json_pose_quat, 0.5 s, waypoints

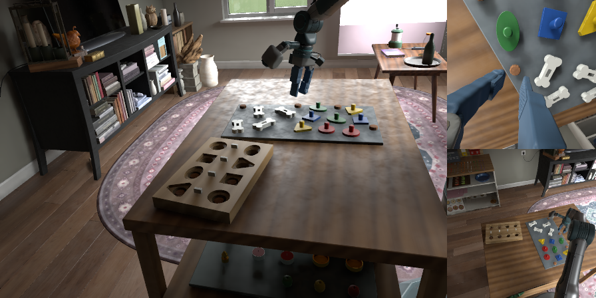R 622 -347 69, 16 8 -98, 61 78 16, 31. Base. Camera 483 920 529, 29 -83 -47, -96 -28 -8
{"arm": {"position": [0.622, -0.347, 0.069], "rotation": [0.061, 0.329, 0.940, 0.063], "gripper": 0.031}, "base": [0.000, 0.000, 0.000]}

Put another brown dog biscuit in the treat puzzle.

{"arm": {"position": [0.625, -0.342, 0.023], "rotation": [0.061, 0.333, 0.939, 0.063]}}
